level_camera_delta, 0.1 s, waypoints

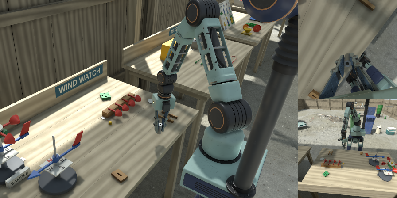R 129 832 1115, 0 100 1, 96 0 29, 19. Base. Camera 919, 5 52 85, 100 -9 0

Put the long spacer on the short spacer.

R421431446500500500490 B500500500
